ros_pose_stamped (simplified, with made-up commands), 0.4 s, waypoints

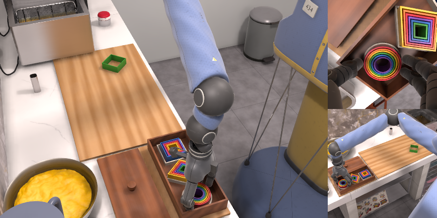R 744 222 54, -3 -1 -100, -83 -56 3, 80, tips 0 -52 177, 15 50 178, -15 50 179. Base. Camera 1139 753 958, -35 -66 -67, -88 47 0
pose: {position: {x: 0.7437, y: 0.2217, z: 0.0538}, orientation: {x: 0.882, y: -0.471, z: -0.011, w: 0.009}}
gripper: {position: 0.0795}
thumb: {thumb_x: 0.0000, thumb_y: -0.0519, thumb_z: 0.1768}
index: {index_x: 0.0152, index_y: 0.0503, index_z: 0.1781}
middle: {middle_x: -0.0152, middle_y: 0.0499, middle_z: 0.1785}
base: {forward: 0.0000, left: 0.0000, turn_left: 0.000}

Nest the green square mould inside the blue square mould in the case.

pose: {position: {x: 0.7428, y: 0.2133, z: 0.0764}, orientation: {x: 0.882, y: -0.471, z: -0.011, w: 0.010}}
gripper: {position: 0.0864}
thumb: {thumb_x: 0.0000, thumb_y: -0.0549, thumb_z: 0.1768}
index: {index_x: 0.0152, index_y: 0.0543, index_z: 0.1781}
middle: {middle_x: -0.0152, middle_y: 0.0539, middle_z: 0.1785}
